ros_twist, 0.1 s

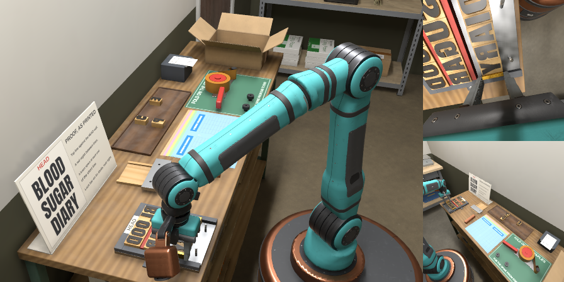R 617 247 42, 0 0 -100, -92 40 0, 44. Camera 662 1046 942, -13 -81 -57, -99 14 2

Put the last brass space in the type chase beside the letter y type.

twist: {linear: {x: 0.004, y: 0.001, z: -0.013}, angular: {x: 0.00, y: 0.00, z: 0.00}}
gripper: {position: 0.033}
